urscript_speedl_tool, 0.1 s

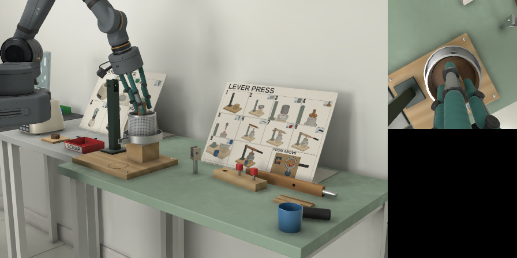R -171 286 1615, 28 94 18, 87 -16 -47, 32. Base. Camera 484, 0 22 98, 100 0 0

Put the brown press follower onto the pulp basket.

speedl(in_tool([0.004, -0.003, 0.000, 0.00, 0.00, 0.00]), a=5)
rq_move(163)
set_base([0.000, 0.000, 0.00])
